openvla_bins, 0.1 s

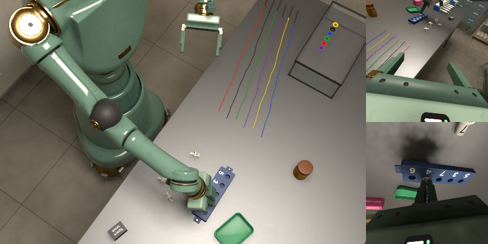R 88 249 1362, 40 44 80, 14 -90 42, 4. L 58 -244 1494, -10 99 7, -99 -10 2, 110. Camera 1376, 3 -42 -91

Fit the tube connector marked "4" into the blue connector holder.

128 128 129 128 129 128 102 128 128 128 128 128 128 255
